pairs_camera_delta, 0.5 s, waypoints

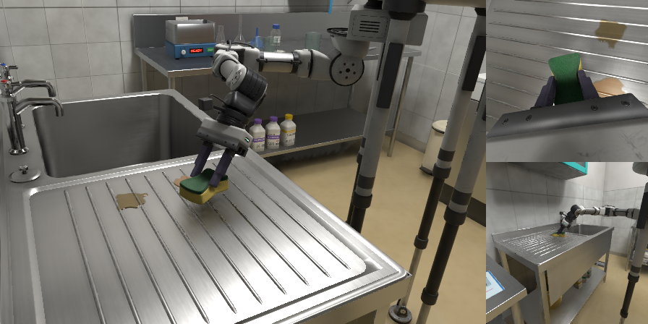R -80 33 872, -42 90 -12, -80 -30 52, 43. Camera 1368, 4 -90 -44

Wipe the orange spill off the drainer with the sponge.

position x=-9 y=-3 z=+19 rotation rx=-0.7 ry=+18.5 rz=+9.0 grip=-2
